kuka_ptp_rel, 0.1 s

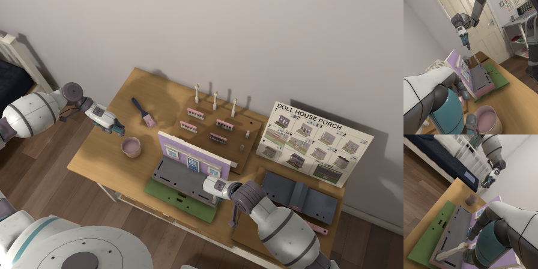R joints 44 65 -47 138 68 -57 -18, 443 -140 227, 21 0 -98, 22 97 5, 11, tips 21 36 154, 23 81 155, 8 54 93. L joints 73 71 -81 92 136 -66 -92, 564 361 175, -1 -26 -97, 5 96 -26, 19, tips 24 -30 133, 26 -86 135, 9 -54 93. Torso joints 554. Base. Camera 79 -208 1441, 42 15 -89, 32 -95 0

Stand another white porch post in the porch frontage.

R: PTP_REL {A1 2.47, A2 -1.26, A3 0.44, A4 -1.56, A5 4.26, A6 -2.25, A7 -1.60}
R: GRIP(10.7)
L: PTP_REL {A1 -0.01, A2 -0.07, A3 0.00, A4 -0.14, A5 0.02, A6 -0.06, A7 -0.04}
L: GRIP(19.5)
